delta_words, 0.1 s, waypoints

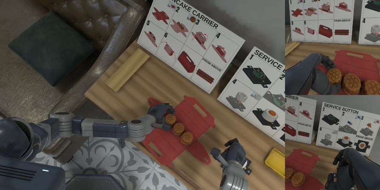R 303 1143 245, -27 91 32, 76 0 65, 14, tips 18 26 106, 17 68 107, 6 44 74, -10 40 66, -21 39 59. L 129 1266 400, 53 85 -6, -18 4 -98, 42, tips 15 -17 124, 24 -74 126, 7 -75 125, -10 -43 56, -22 -41 51. Base. Camera 1291, 1 93 37, 100 -1 0

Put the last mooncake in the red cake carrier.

R right 0 tipaway 0 close 1t499500499i500500500m500500500r500499501l500500500 L up 1 open 10t500505500i500496500m500496500r500500500l500500500 B500500500
